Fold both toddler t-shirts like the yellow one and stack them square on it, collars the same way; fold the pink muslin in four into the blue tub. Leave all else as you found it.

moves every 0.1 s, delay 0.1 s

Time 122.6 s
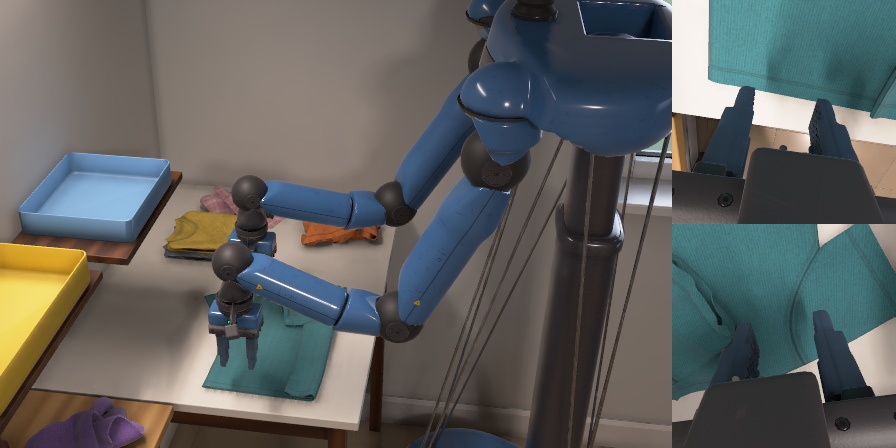C531 R461796676500600500401500515044e537754695 L459796611500600500599500485044e535761604

R498501500500499500500 L499501500
R491503500500495500500 L493503501
R484506501500491500500 L487506502
R477510501500487500500 L483509504
R474511501500483500500 L481510504
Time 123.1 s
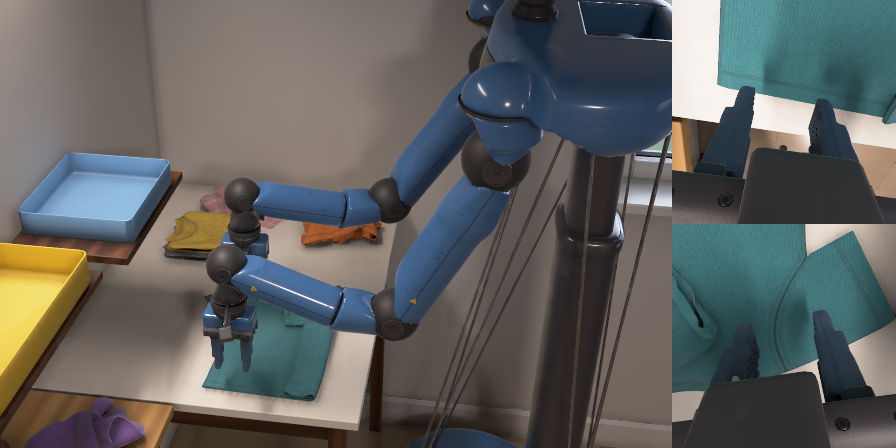C531 R456798676500600500400500505044e534752694 L455798612500600500599500485044e533760604

R475511501500482500500 L483511503
R478510501500484501500 L485510503
R481509500500487501500 L488510503
R484509500500490500500 L490510502
R485509500500491500500 L492510501
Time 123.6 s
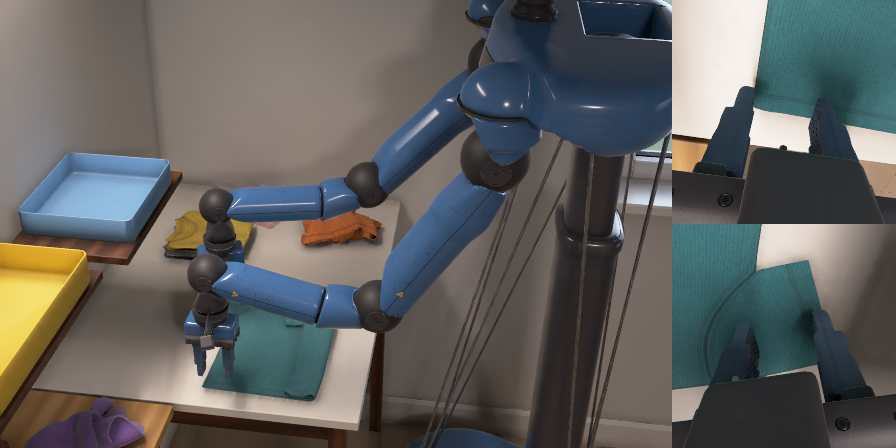C531 R444805677501600500403501475044e522741693 L447805614500600500599500485044e526757605

R487509500500492501500 L493509501
R491506500500494501500 L495508501
R496504500500495501500 L498505501
hold
R500500500
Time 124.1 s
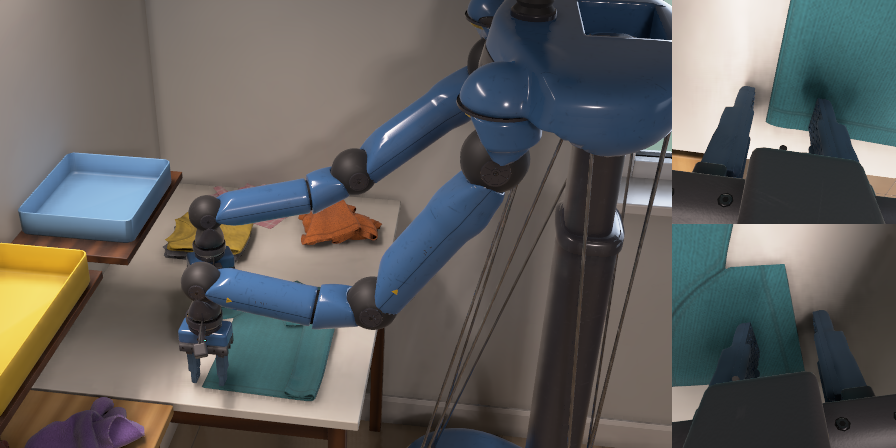C531 R439809677500600500407500463044e515733692 L444809614500600500599500485044e523755605

hold
hold
hold
R500501500 L500501500
R501503500 L500502500
R501503500 L500503500
